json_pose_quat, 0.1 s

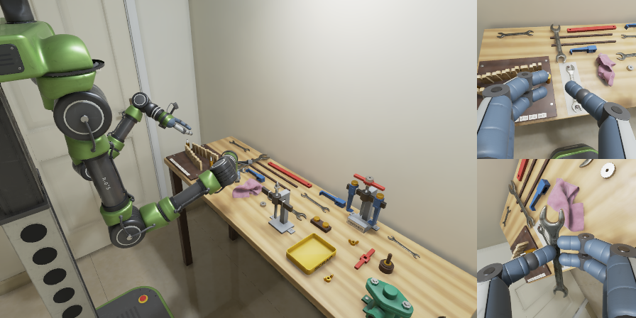R 581 -142 1027, 52 41 -75, -43 -63 -65, 2, tips 0 -9 130, 12 10 131, -12 10 131. L 538 169 1111, 75 -16 -64, -21 -98 0, 21, tips 0 19 145, 12 -19 147, -12 -19 147. Base. Camera -20 -980 1679, 51 70 -50, 80 -60 -2
{"right": {"position": [0.581, -0.142, 1.027], "rotation": [0.299, -0.883, 0.306, -0.191], "gripper": 0.002, "thumb": [0.000, -0.009, 0.130], "index": [0.012, 0.010, 0.131], "middle": [-0.012, 0.010, 0.131]}, "left": {"position": [0.538, 0.169, 1.111], "rotation": [0.044, 0.901, -0.097, 0.421], "gripper": 0.021, "thumb": [0.000, 0.019, 0.145], "index": [0.012, -0.019, 0.147], "middle": [-0.012, -0.019, 0.147]}, "base": [0.000, 0.000, 0.000]}

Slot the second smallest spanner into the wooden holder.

{"right": {"position": [0.600, -0.097, 1.054], "rotation": [0.363, -0.891, 0.160, -0.221], "gripper": 0.000, "thumb": [0.000, -0.002, 0.125], "index": [0.012, 0.004, 0.128], "middle": [-0.012, 0.005, 0.129]}, "left": {"position": [0.541, 0.164, 1.112], "rotation": [0.060, 0.903, -0.096, 0.414], "gripper": 0.022, "thumb": [0.000, 0.020, 0.145]}}
